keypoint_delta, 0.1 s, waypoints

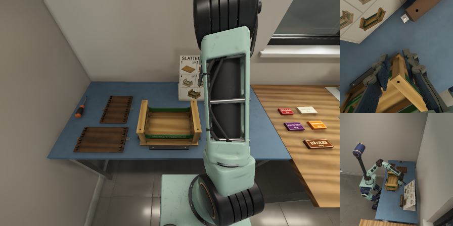R 192 476 573, -1 100 -1, 91 0 -41, 28. Base. Head 0 53. Camera 688, 0 79 61, 100 0 0

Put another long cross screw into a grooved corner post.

R592504520498501479507500526 B500500500 E504499
